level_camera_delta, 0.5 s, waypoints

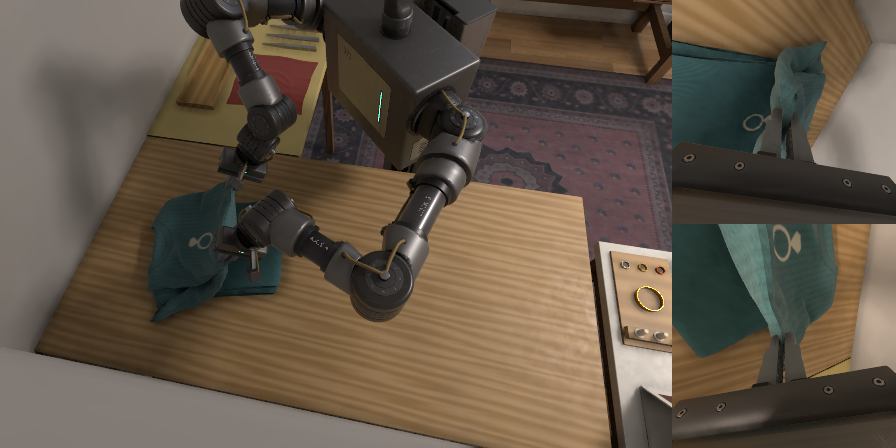R -300 841 551, -52 85 -1, -85 -52 -2, 5. L -292 847 345, -61 80 -2, -80 -61 -3, 7. Base. Camera 1016, -2 89 46, 100 3 0

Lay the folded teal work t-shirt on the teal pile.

R555571501501499494495 L553569503501500498497 B500500500
